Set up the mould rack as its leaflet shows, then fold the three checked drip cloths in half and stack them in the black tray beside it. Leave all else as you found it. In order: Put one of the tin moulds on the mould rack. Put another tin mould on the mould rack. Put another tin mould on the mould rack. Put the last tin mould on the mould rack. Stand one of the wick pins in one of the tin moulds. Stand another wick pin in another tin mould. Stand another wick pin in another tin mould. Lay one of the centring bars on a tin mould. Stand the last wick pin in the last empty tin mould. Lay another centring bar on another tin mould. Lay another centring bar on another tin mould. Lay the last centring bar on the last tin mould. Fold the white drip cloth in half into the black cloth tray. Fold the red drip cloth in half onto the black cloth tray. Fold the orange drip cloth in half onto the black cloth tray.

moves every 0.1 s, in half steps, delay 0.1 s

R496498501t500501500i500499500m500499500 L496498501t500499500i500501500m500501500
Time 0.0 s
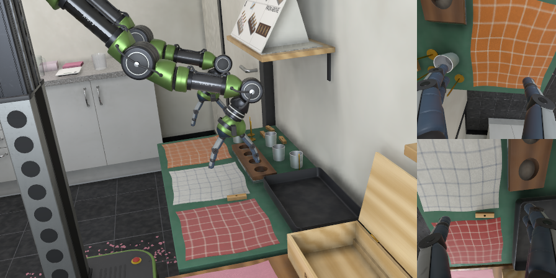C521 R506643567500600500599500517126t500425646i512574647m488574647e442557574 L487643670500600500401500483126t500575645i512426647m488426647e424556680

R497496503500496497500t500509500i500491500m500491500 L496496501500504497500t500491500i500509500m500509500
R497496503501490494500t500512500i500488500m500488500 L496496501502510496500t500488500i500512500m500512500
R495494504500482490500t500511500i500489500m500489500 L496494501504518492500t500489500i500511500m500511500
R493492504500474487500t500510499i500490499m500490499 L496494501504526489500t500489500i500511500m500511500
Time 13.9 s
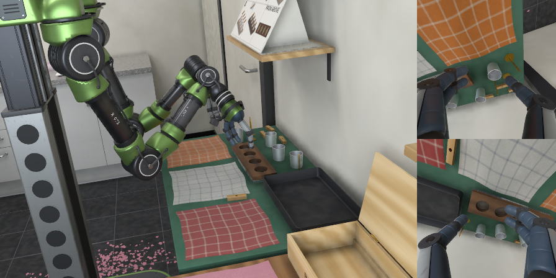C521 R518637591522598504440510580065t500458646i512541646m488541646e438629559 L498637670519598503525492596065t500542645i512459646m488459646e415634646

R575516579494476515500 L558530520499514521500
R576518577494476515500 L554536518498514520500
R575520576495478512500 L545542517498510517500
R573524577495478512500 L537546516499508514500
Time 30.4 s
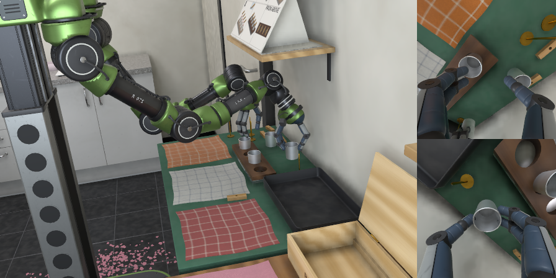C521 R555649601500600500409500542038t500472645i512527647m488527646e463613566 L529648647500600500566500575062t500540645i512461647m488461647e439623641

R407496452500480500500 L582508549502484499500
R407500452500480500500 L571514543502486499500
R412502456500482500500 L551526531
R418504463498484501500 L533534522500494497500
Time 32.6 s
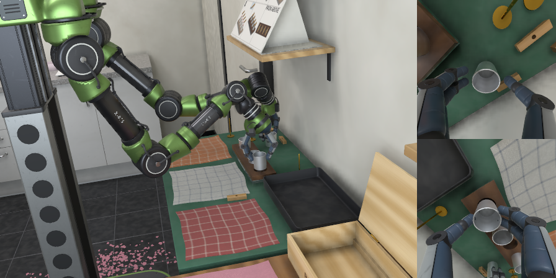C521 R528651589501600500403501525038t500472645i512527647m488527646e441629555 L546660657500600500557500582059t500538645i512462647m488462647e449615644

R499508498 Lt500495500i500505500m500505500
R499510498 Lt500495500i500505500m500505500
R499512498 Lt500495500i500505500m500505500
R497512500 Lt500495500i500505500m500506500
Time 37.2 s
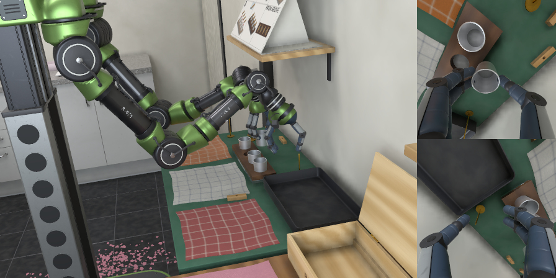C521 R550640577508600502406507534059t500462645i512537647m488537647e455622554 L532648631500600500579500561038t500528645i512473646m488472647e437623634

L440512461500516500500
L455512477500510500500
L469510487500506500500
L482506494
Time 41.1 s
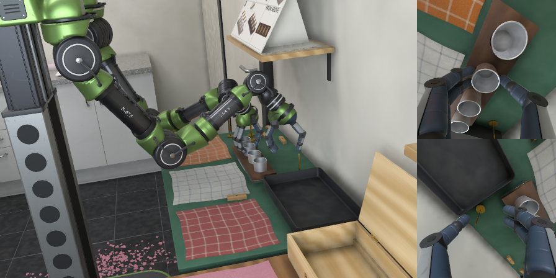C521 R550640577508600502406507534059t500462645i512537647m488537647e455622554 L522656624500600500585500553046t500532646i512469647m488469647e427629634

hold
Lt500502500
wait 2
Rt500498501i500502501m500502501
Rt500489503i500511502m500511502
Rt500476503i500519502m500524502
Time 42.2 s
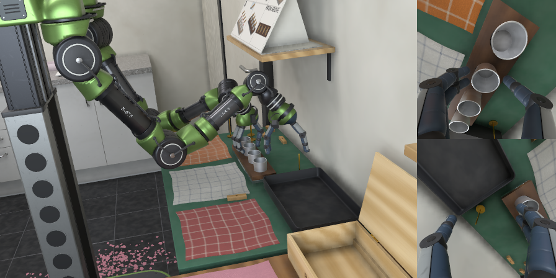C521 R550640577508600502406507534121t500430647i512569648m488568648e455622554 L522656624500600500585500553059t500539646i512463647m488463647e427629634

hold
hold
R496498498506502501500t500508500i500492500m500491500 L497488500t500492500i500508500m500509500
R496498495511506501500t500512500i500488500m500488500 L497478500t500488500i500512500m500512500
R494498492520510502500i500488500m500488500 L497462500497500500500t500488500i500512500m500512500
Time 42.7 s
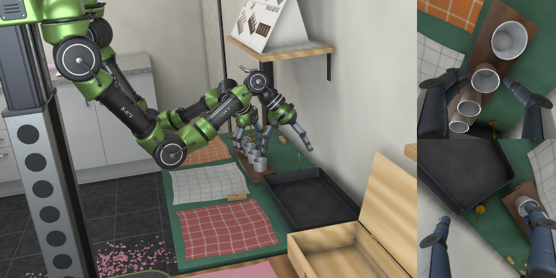C521 R550640577508600503407507535123t500429646i512570647m488569647e455623554 L522655624500600500585500553053t500536646i512466647m488466647e428629634

R492498491527512501500t500510499i500489499m500489499 L496454501496498501500t500495500i500504500m500504500
R491498489534514503500t500511500i500489500m500489500 L491452505490494500500t500497499i500502499m500503499
R491498486537516504500t500511500i500489500m500488500 L488456507484488500500t500493498i500504499m500505498
R491498486538518505500t500511500i500488500m500488500 L480464511476482499500t500491497i500506498m500507498
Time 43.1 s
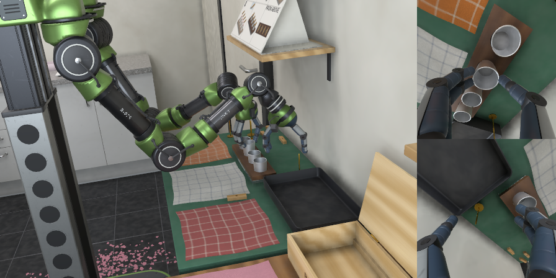C521 R549640576507598517409500542095t500442646i512555647m488555647e454624550 L521649625500600497584502555041t500529646i512472647m488472647e429628635

R490498488539520507500t500511500i500488500m500488500 L476472515470476498500
R490498488539520507500t500511500i500488500m500488500 L472480520465472498500t500491498i500507499m500508499
R491496489540520508500t500511500i500488500m500488500 L471486521463470499500t500492498m500508498
R493496488540522508500t500511500i500488500m500488500 L469490523462468500500
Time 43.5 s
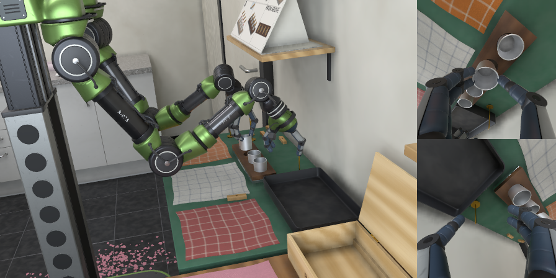C521 R547640574507593537414487550069t500455646i512542647m488541647e453625545 L518644627503598481576511564039t500528645i512472646m488472647e427629638

R492498491539522510500t500512500i500488500m500488500 L471490524462468500500
R492500491539522510500t500512500i500488500m500488500 L469492525462466500500
R494500492537522511500t500512500i500488500m500489500 L470490527462466500500
R495498491537522511500t500508500i500495500m500495500 L469492528462466500500
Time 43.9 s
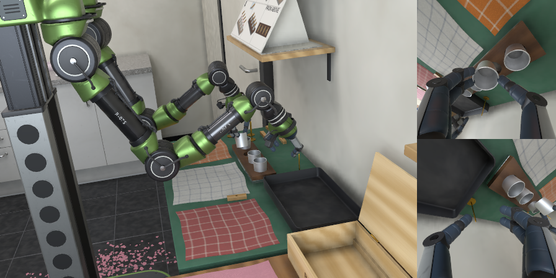C521 R547640573508583555422471555041t500469646i512528647m488527647e451627541 L513643630508592461563525573039t500528645i512472647m488472647e422631643

R495498494539522512500t500506500i500495500m500495500 L470492527462466500500
R495500494537522514500t500503499m500498499 L470494530463466502500
R495500494537524514500t500506498i500495499m500495499 L470494530463466502500
R495500494535524515500t500503499i500498499m500499499 L471496531463466505500
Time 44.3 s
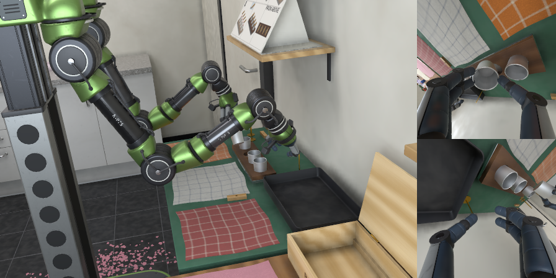C521 R546640573510570570431454556028t500476645i512522647m488522646e449628538 L509642634517582445549542577039t500528645i512472647m488472647e416633646

R495500494535524515500t500505499i500497499m500497500 L471496531463466505500
R496500495535524515500t500499501i500501501m500501501 L471496531463466505500
R497500497535524515500i500501501 L473496533464466504500
R497500497535524518500 L473498533464466504500
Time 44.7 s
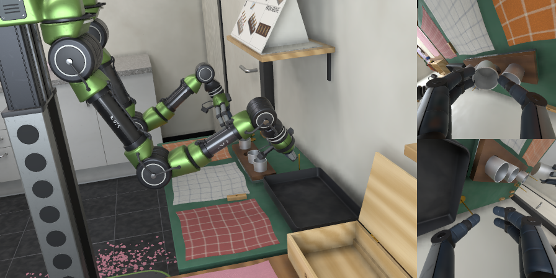C521 R546640572516556581444437554023t500480645i512520646m488520646e447629535 L505641639527570433533558574039t500528645i512472647m488472647e410635649

R496500498535524518500 L473498533464466504500
R496500498534524519500 L474500534464464506500
R497502500534524519500 L474500534464464506500
R497502500534522519500 L474500534464464506500
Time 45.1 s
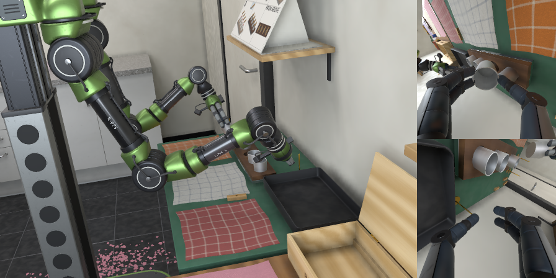C521 R546639572522542588458423547025t500478645i512521647m488521647e444630534 L501641644539556427517573566039t500528645i512472647m488472647e403636649

R499502498534522519500 L475500533464464506500
R497502500532522520500 L477500535464466506500
R498502501532524520500 L478502533464466506500
R498502501532524523500 L478502533464466506500
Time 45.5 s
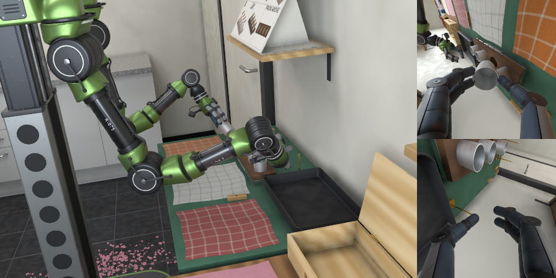C521 R546640572530528591472411536025t500478645i512521647m488521647e441631533 L498640649552543426503586552039t500528645i512472647m488472647e396637648

R500502503532524523500 L478502533465466508500
R500502503532524523500 L478502533464466509500
R500502503532522523500 L481502534464466509500
R500502503532522523500 L481504534464466509500
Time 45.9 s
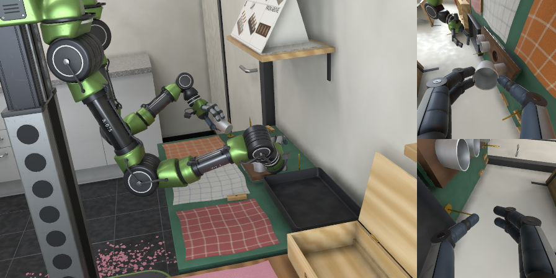C521 R546640573539516591488403523025t500478645i512521647m488521647e438632533 L495641655564531430491594533039t500528645i512472647m488472647e391638646

R500502503530522524500 L483504532464466509500
R500504503530522524500 L483504532464466509500
R500506503532522526500 L483506532464466509500
R501506504532522526500 L485506533464468509500
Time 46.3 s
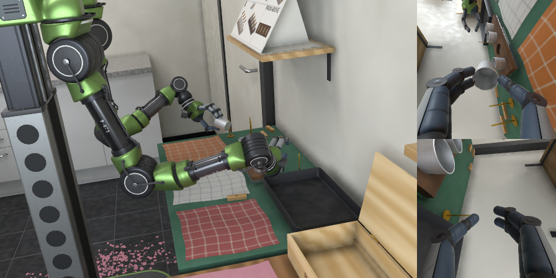C521 R547640573549507587504400506025t500478645i512521647m488521647e435633533 L493641660576521438482598511039t500528645i512472647m488472647e387638643

R501504504530522527500 L487506531462468510500
R501504507530520527500 L488506533462468510500
R501504507530520527500 L490504532462468510500
R501506507530520527500 L490506532462468510500
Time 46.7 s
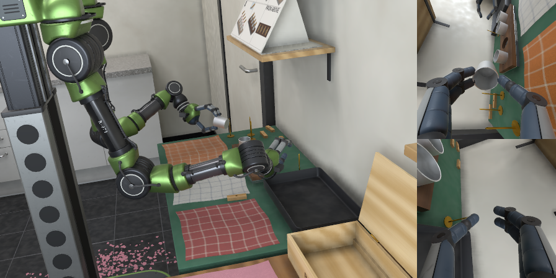C521 R548641574558501581518402488025t500478645i512521647m488521647e433634533 L491642666585514449476596486039t500528645i512472647m488472647e385637641

R502506506530520527500 L491506530461468509500
R502506506528520528500 L493508529461470509500
R502508506528520528500 L494508531461470509500
R502508506528518528500 L496508529459470510500
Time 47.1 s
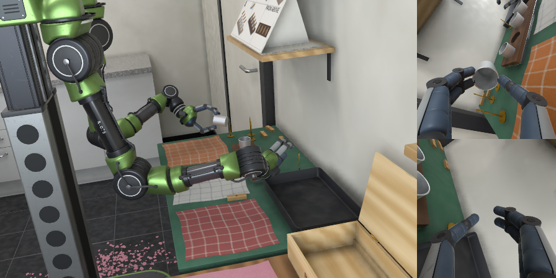C521 R549642575567498574531410470025t500478645i512521647m488521647e430635534 L490643671592509462476589462039t500528645i512472647m488472647e383637638

R502508506528518528500 L496508529460470512500i500507498
R504508507530518530500 L499508527459472510500
R504508507528518528500 L500508526459472510500
R504508507527516527500 L500510526461474509500
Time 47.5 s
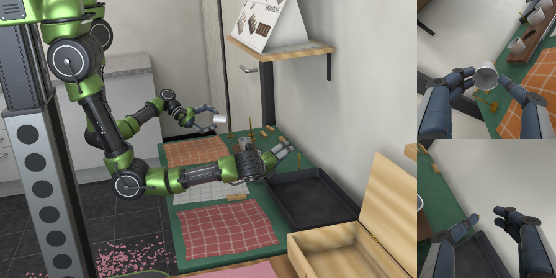C521 R550644576575499566541422453025t500478645i512521647m488521647e429635534 L490645676597507476479577439039t500528645i512473646m488472646e382637637

R501506507526514525500 L501510523464476509500
R501504504521512522500 L501508520469480507500
R501504504517510517500 L500504516477484506500
L500502510485490504500
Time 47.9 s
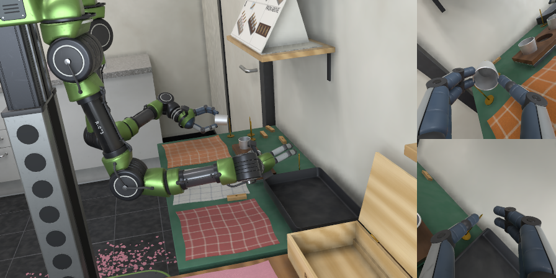C521 R550645576580501560546435439025t500478645i512521647m488521647e427636535 L491646680599508487484562423039t500528645i512473646m488472646e381637636

hold
L498500501
hold
hold
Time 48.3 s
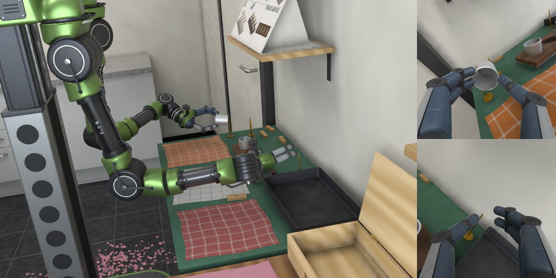C521 R550645577581501559547439436025t500478645i512521647m488521647e427636535 L491647681599509490486558420039t500528645i512473646m488472646e381637636

L496496495506504498500
L497494490512508498500
L495492484522516498500
L495490478529520497500
L494488474536526496500
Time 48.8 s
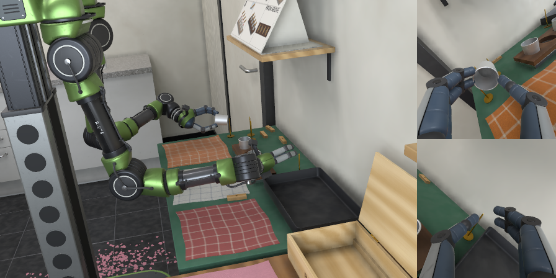C521 R550645577581501559547439437025t500478645i512521647m488521647e427636535 L490646679598509485483564425039t500528645i512473646m488472646e382637636

L494486471539528494500
L496486470540530496500
L496486470540530496500
L497486468540532496500
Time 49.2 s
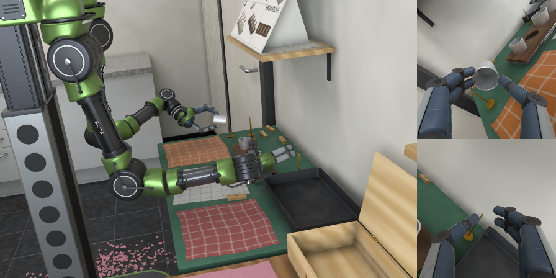C521 R550645577581501559547439437025t500478645i512521647m488521647e427636535 L490644674596512473474578443039t500528645i512473646m488472646e383637638

L499486467539532494500
L501486466539534494500
L503488466539534494500
L503488466539534494500
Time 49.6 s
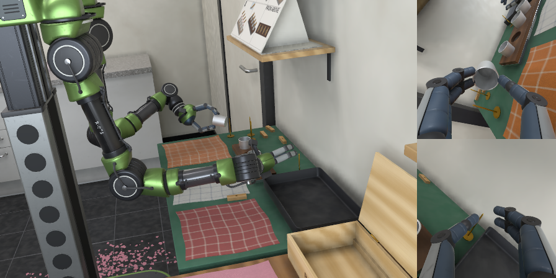C521 R550645577581501559547439437025t500478645i512521647m488521647e427636535 L490642669590517459469589467039t500528645i512473646m488472646e384637640

L505488465539534494500
L505490465539534494500
L506490464539534494500
L508490465536536494500
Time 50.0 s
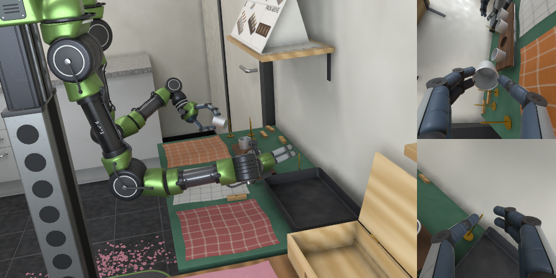C521 R550645577581501559547439437025t500478645i512521647m488521647e427636535 L491641663581524447468594494039t500528645i512473646m488472646e387638643

L509490464536536494500
L511490463536536494500
L511490463536536494500
L511490463535536495500
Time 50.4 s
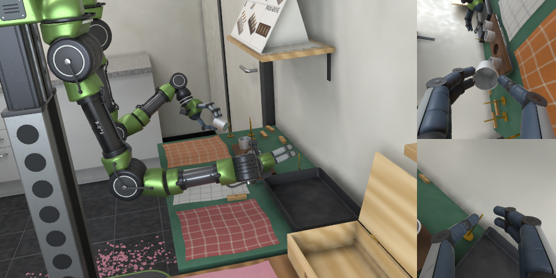C521 R551645577581501559547439437025t500478645i512521647m488521647e427636535 L492640657571533438472594519039t500528645i512473646m488472646e391638646

L514490463536536496500
L514492463536536496500
L516492463536538496500
L516494463535538495500
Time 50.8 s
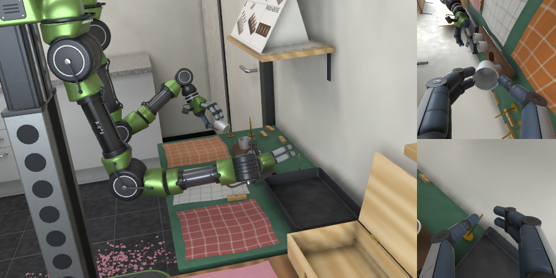C521 R550645577581501559547439437025t500478645i512521647m488521647e427636535 L494639651558545433481588542039t500528645i512473646m488472646e397637648

L519492464535538495500
L519494464535538495500
L519494464536536496500
L519494464536536496500
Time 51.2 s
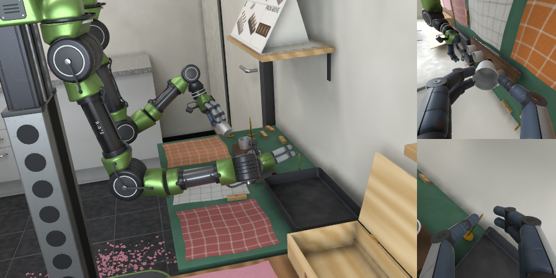C521 R551645577581501559547439437025t500478645i512521647m488521647e427636535 L497639645545557431494579562039t500528645i512473646m488472646e404636649

L521494465536536496500
L523494465534538498500
L523496465534538498500
L523496465534538498500
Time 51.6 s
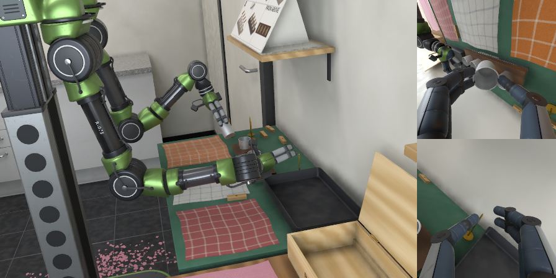C521 R550645577581501559547439437025t500478645i512521647m488521647e427636535 L501638640532570436509565576039t500528645i512473646m488472646e411635648

L523498465536536499500
L525498467537536498500
L527498467537536498500
L529498469536536499500
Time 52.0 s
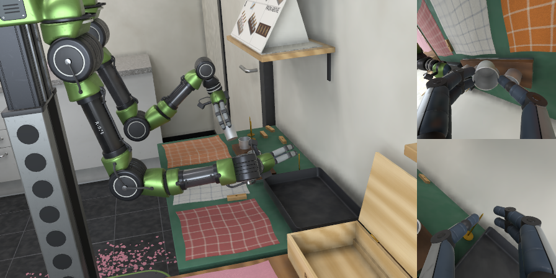C521 R551645577581501559547439437025t500478645i512521647m488521647e427636535 L505639635520582446526549583039t500528645i512473646m488472646e418633645

L529498469536536499500
L528500472537536501500
L528502472537536501500
L531502475537536501500
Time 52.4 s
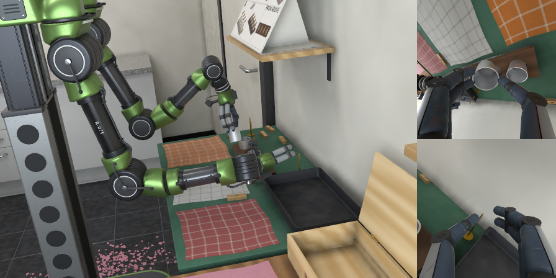C521 R551645577581501559547439437025t500478645i512521647m488521647e427636535 L509639630510591461543532585039t500528645i512473646m488472646e425630641

L531502475537534501500
L531502477538534500500
L532504479538532500500
L530506483537530501500
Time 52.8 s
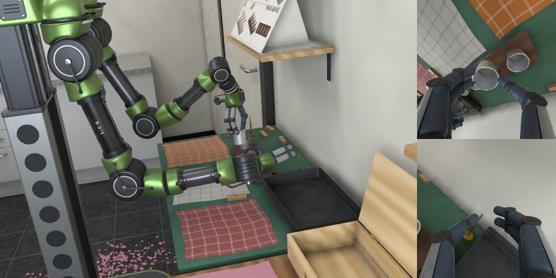C521 R551645577581501559547439436025t500478645i512521647m488521647e427636535 L515640627504598479559515579039t500528645i512473646m488472646e430628636

L529510484533528502500
L524518488525522503500
L518524490518516500500
L512530496
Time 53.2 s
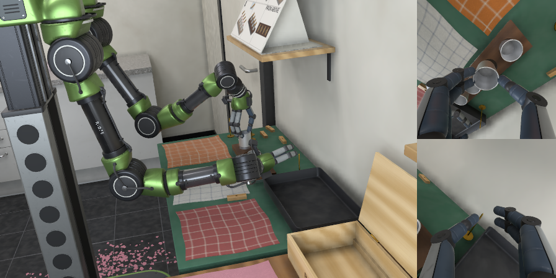C521 R551645577581501559547439436025t500478645i512521647m488521647e427636535 L519642625500600496570502571039t500528645i512473646m488472646e432626633

L506530498
L502530499
L502522499
L500514500500500500500
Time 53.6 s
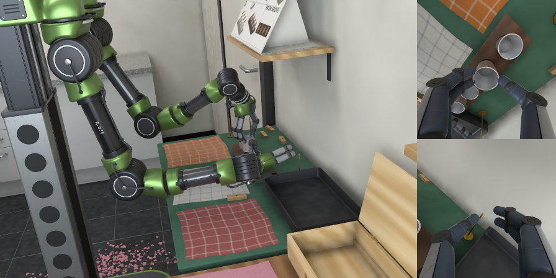C521 R550645577581501559547439436025t500478645i512521647m488521647e427636535 L521647624501600500572500569039t500528645i512473646m488472646e431627633

L500506500
hold
hold
hold
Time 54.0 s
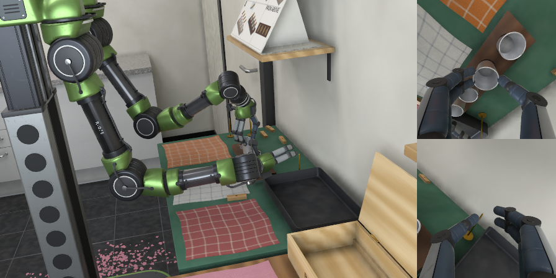C521 R551645577581501559547439436025t500478645i512521647m488521647e427636535 L521649624501600500572500569039t500528645i512473646m488472646e431627633

L498500501
hold
L501502502
L501504502
L501506502t500493499i500508498
L498508501
L498510501
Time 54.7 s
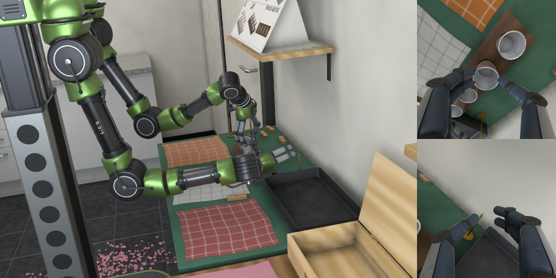C521 R551645577581501559547439436025t500478645i512521647m488521647e427636535 L522649624501600500572500569039t500529645i512473646m488473646e431627633

L497510500
L497512500
L497512500
L498512501
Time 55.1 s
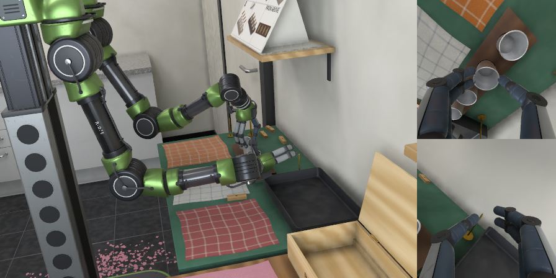C521 R551645577581501559547439437025t500478645i512521647m488521647e427636535 L521651624500600500572500569039t500529645i512473646m488473646e431627633

L498512501
L497510503
L497508503
hold
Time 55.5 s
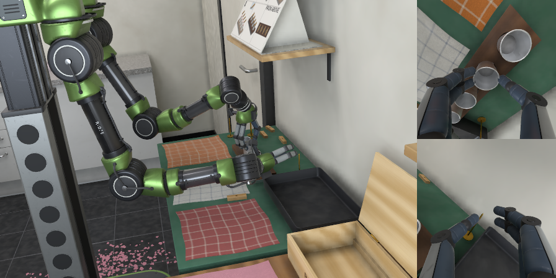C521 R551645577581501559547439436025t500478645i512521647m488521647e427636535 L521654624500600500572500569039t500529645i512473646m488473646e430627633

hold
hold
Lt500493499i500505499m500505500
Lt500498500i500502500m500502500
Lt500501500i500499500m500499500
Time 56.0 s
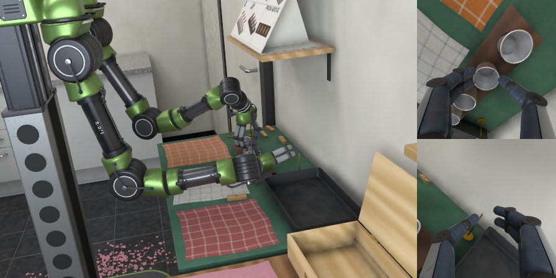C521 R551645577581501559547439436025t500478645i512521647m488521647e427636535 L521654624500600500572500569039t500529646i512473646m488473647e430627633

Lt500502500i500498500m500498500
Lt500503500i500497500m500497500
Lt500504500i500496500m500496500
Lt500507500i500492500m500492500
hold
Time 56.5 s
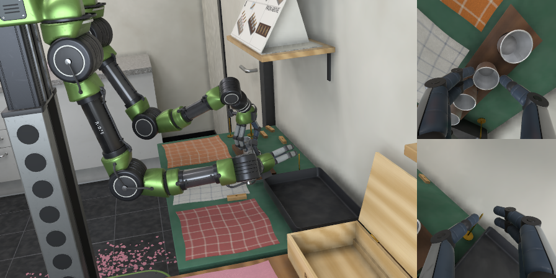C521 R551645577581501559547439436025t500478645i512521647m488521647e427636535 L521654624500600500572500569047t500533646i512470646m488469647e430627633

hold
hold
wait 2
L497490500
L497480500
